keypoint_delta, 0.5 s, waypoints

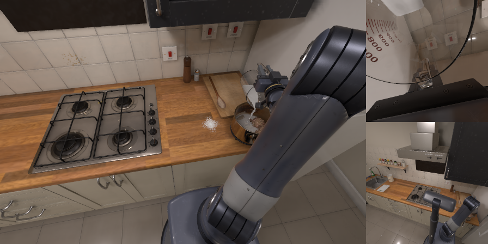R 338 384 584, 1 -5 100, -100 -1 1, 22. Base. Head -10 52. Camera 675, 0 79 62, 100 0 0

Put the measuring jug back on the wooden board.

R500488522477534498521534498 B500500500
